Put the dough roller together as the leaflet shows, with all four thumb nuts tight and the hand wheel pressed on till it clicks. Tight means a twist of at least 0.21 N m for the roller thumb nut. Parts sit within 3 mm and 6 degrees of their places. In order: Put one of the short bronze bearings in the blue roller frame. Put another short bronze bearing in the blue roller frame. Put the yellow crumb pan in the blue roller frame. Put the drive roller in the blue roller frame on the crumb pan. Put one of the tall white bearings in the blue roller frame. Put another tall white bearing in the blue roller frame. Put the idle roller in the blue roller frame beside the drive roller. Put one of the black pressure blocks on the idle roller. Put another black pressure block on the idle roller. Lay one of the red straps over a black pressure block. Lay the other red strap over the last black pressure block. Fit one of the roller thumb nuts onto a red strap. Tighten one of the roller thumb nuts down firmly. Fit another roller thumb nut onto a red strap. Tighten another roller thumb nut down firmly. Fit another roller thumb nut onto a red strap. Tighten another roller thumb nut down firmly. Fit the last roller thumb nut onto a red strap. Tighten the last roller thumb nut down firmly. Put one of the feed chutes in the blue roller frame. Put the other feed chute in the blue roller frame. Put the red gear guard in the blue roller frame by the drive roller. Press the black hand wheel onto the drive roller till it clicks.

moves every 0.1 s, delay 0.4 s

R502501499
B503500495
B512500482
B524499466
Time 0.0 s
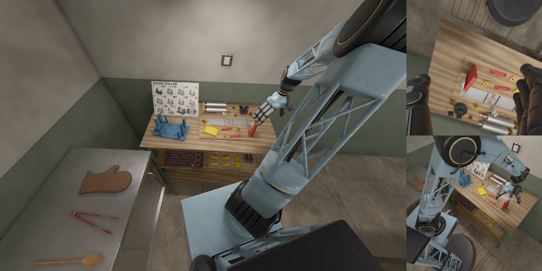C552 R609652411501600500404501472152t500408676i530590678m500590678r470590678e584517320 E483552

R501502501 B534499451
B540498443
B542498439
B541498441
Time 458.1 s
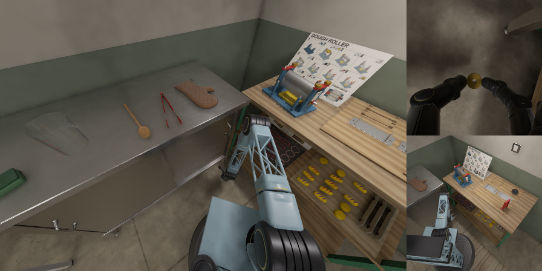C552 R554811372502596530572478566025t500475678i530624657m500523679r470625656e570632367 E517552

R500477499e491478500
R501478500e490479500
R501478500e490479500
R500478499e490479500
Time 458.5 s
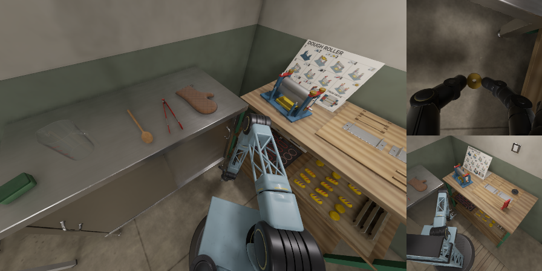C552 R554810372502595530572478566025t500475678i530624657m500523679r470625656e571630367 E517552

R500478499e490479500
R500477499e490478500
R501477499e490478500
R501477499e490478500
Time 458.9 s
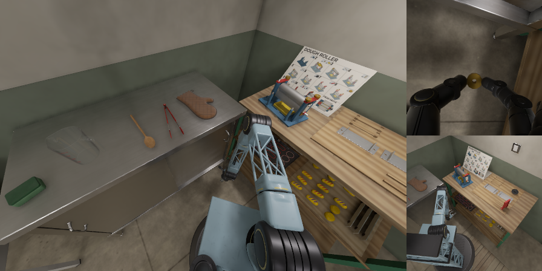C552 R554810372502595530572478566025t500475678i530624657m500523679r470625656e571629367 E517552

R501477500e490477501
R500478500e490479501
R500483499e489484500
R500482499e489482500
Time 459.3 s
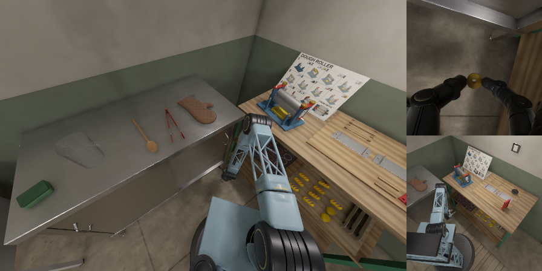C552 R554810371502596530572478566025t500475678i530624657m500523679r470625656e571630367 E517552

R501478500e489479500
R501476500e490477501
R501480499e489481500
R500480499e489481500
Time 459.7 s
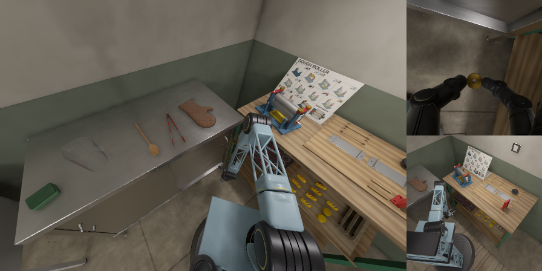C552 R554809371502596530572478566025t500475678i530624657m500523679r470625656e571630367 E517552

R500478499e489479500
R501477499e489478501
R501479499e489480500
R501478499e489479501
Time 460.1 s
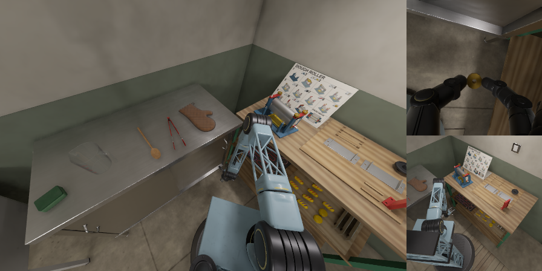C552 R554809371502596530572478566025t500475678i530624657m500523679r470625656e571630367 E517552

R501481499e489482501
R501485499e489485501
R500484500e488484501
R500479500e488480501
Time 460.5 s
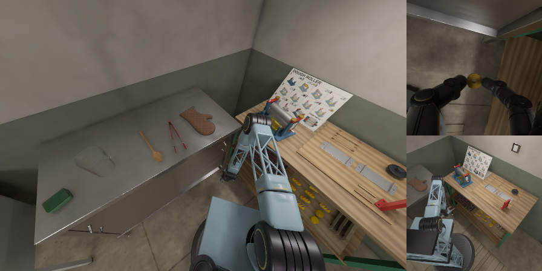C552 R554809371502596530572478566025t500475678i530624657m500523679r470625656e572630367 E517552

R501479499e488480501
R501480499e488481501
R501482499e488483501
R500483499e488484501
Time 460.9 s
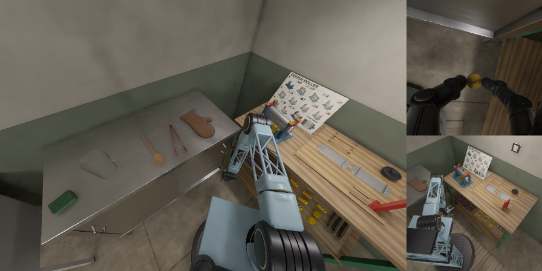C552 R554809371502596530572478566025t500475678i530624657m500523679r470625656e572630366 E517552

R501482499e488483501
R501482499e488483501
R501482499e488483501
R501482499e487483501
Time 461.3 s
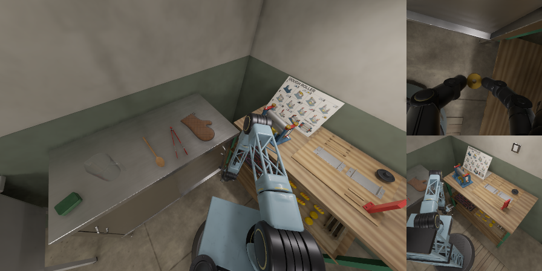C552 R554809371502596530572478566025t500475678i530624657m500523679r470625656e572630366 E517552

R501484499e487484501
R500487499e487488500
R500491499e487491501
R501493499e489494501
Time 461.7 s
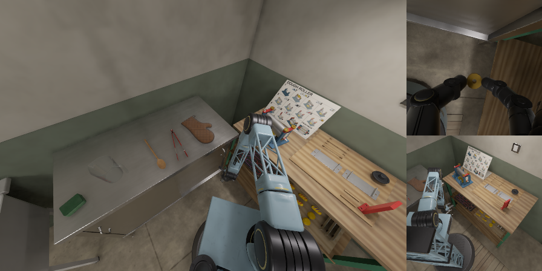C552 R554809371502596530572478566025t500475678i530624657m500523679r470625656e572629366 E517552

Re488498501
hold
hold
R501494499
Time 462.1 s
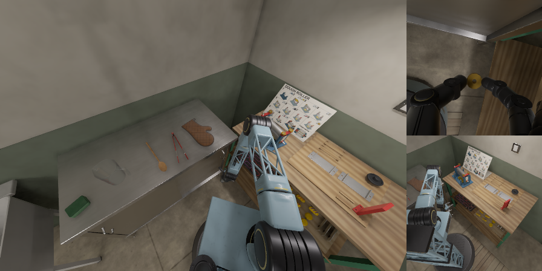C552 R554812371502596529572478566025t500475678i530624657m500523679r470625656e572632366 E517552

R501486499500499499500
R502476499499498499500
R502467499498498500500
R503456499497497500500
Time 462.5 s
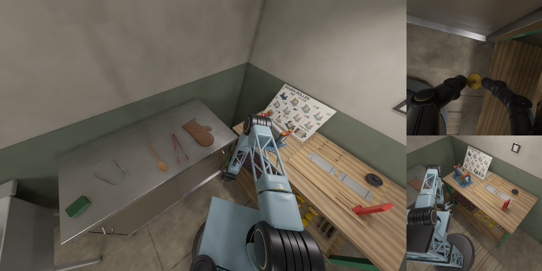C552 R555811371502596530572478566025t500475678i530624657m500523679r470625656e572632366 E517552

R504448498496497499500
R504443498496496499500
R504442498496496499500
R505441498495496499500
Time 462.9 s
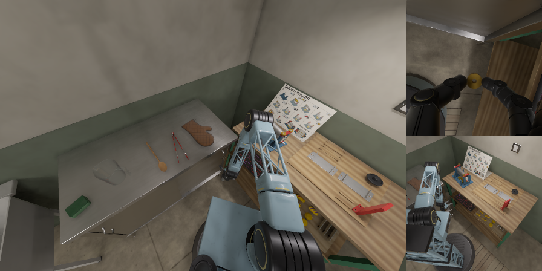C552 R555802371502596528571478567025t500475678i530624657m500523679r470625656e572622366 E517552

R504441498495497499500
R504441499496497499500
R504442498496496499500
R504442498495496499500
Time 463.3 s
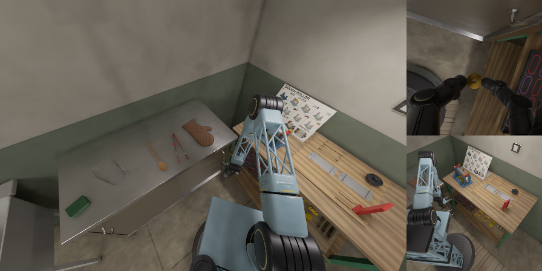C552 R556778370502597524567481572025t500475678i530624657m500523679r470625656e570596363 E517552

R504441498495496499500
R504441498495496499500
R504441498496497499500
R504441498495497500500
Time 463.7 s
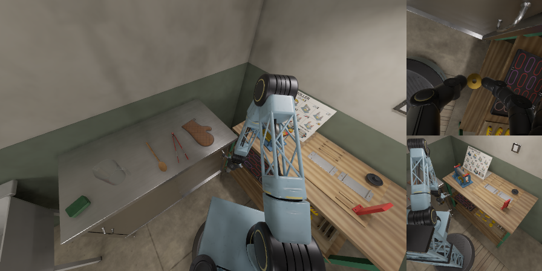C552 R557753370502598518562484577025t500475678i530624657m500523679r470625656e566569353 E517552

R504440499495496500500
R505439500495496499500
R506439500495496499500
R508439504495496499500
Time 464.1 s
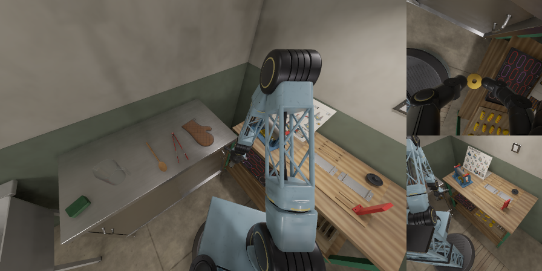C552 R559727369503599513558488581025t500475678i530624657m500523679r470625656e559544337 E517552

R513440508495495499500
R515445512496487499500
R517454514498474501500
R519462517499464502500
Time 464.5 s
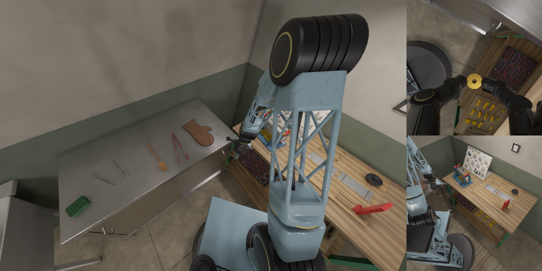C552 R560701369502600507553493584025t500475678i530624657m500523679r470625656e553525316 E517552

R522467518500462503500
R521471519500463503500
R522474521500463504500
R523477523499463504500
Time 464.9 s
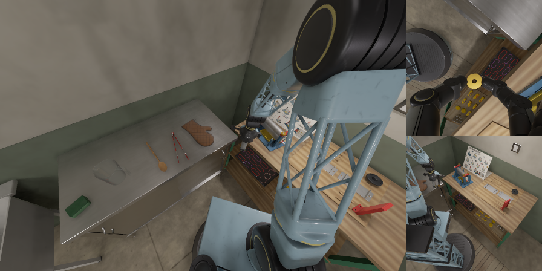C552 R565678373502600503534497594025t500475678i530624657m500523679r470625656e556515300 E517552

R525480526498463503500
R525482528498461503500
R526484531498459503500
R528487533497457503500
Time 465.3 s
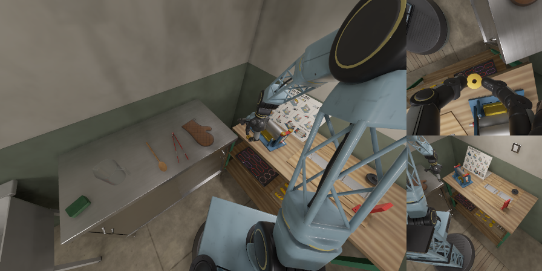C552 R574665382496600502478497598025t500475678i530624657m500523679r470625656e567513296 E517552

R528490535497455503500
R527495538496454502500
R526499539496454501500
R525503540496454500500
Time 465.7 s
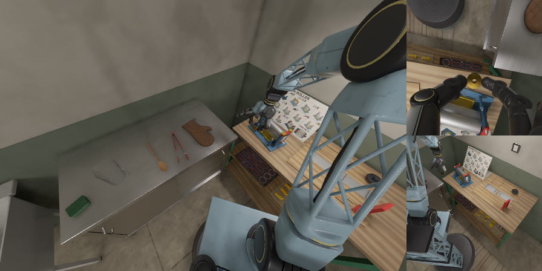C552 R584656394493600495427498569025t500475678i530624657m500523679r470625656e577518302 E517552

R525506540497454499500e506543547
R525509541497454498500
R523510541497455497500
R523510541498456497500
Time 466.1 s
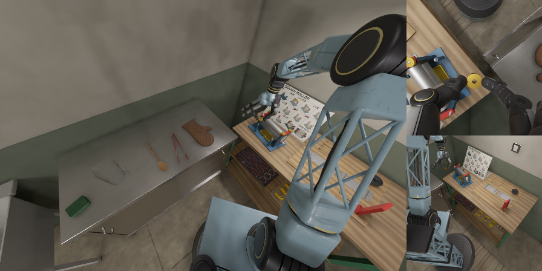C552 R595653410496599485400497507025t500475678i530624657m500523679r470625656e588529316 E517552

R522510537499458497500
R518511529499463496500
R513513522500470496500
R508518515501482498500
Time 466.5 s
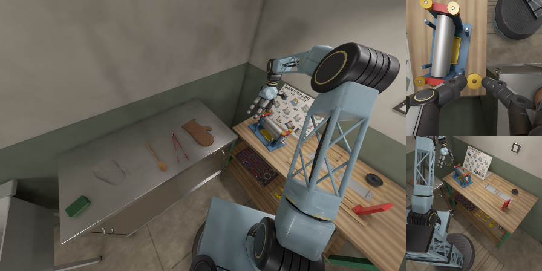C552 R605655426507598480414496449025t500475678i530624657m500523679r470625656e594545330 E517552

R505521509501492499500
R503523503
R500520500
R500513498
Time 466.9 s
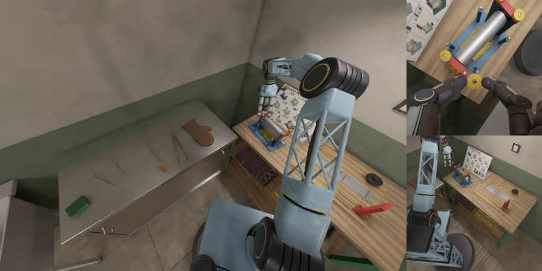C552 R615660442522596486461496408025t500475678i530624657m500523679r470625656e596555338 E517552

R501506498
hold
hold
hold
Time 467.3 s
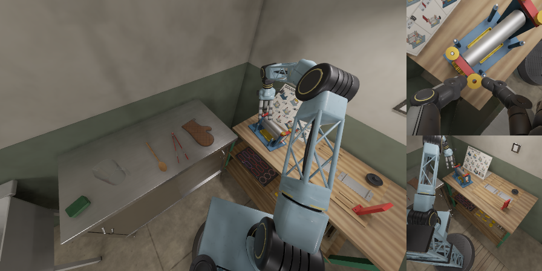C552 R616669445524596488467496406025t500475678i530624657m500523679r470625656e597560341 E517552

hold
hold
R502500498
hold
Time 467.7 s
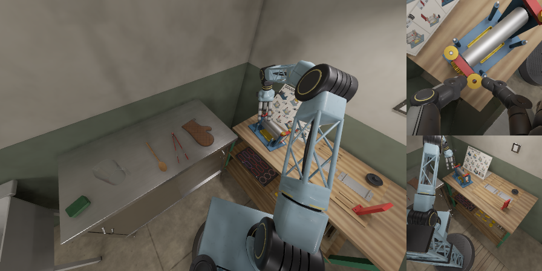C552 R616671445524596488467497406025t500475678i530624657m500523679r470625656e597561342 E517552

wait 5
R501500498500499500500
R501500499501497500500
R502501500501496500500
R502503499500496501500
R502506499500496501500
R502506499
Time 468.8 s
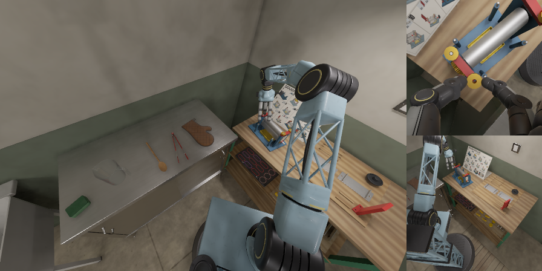C552 R616671445524596488468497405025t500475678i530624657m500523679r470625656e597560341 E517552

R501505498
R500505498
R501505499501499501500
R501504498502499504500
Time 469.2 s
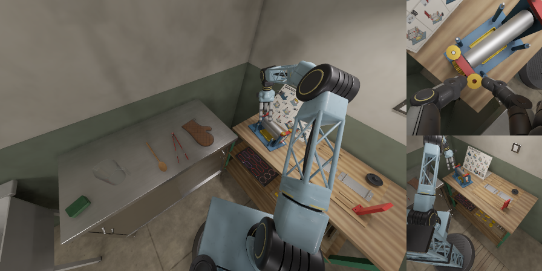C552 R617672445524597490473497404025t500475678i530624657m500523679r470625656e598560341 E517552

R502503498503500507500
R503503498504501509500
R504504498505500512500
R502503497505500512500
